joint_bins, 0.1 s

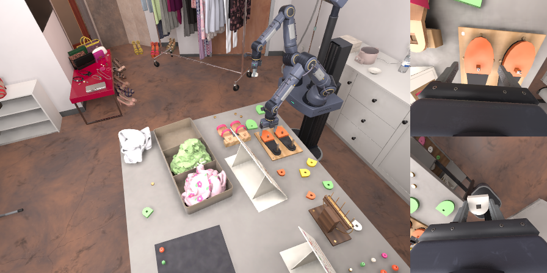R joints -6 7 -6 120 -24 56 53, 353 -250 206, 0 0 -100, -63 -78 0, 46. L joints -13 46 -31 93 3 42 -102, 505 269 73, 0 0 -100, -100 2 0, 94. Torso joints 558. Base. Camera 1206 1257 1241, -18 -68 -71, -95 32 -7

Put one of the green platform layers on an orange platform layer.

128 128 128 128 128 128 128 84 118 125 126 125 127 137 133 206 128 128 128 128
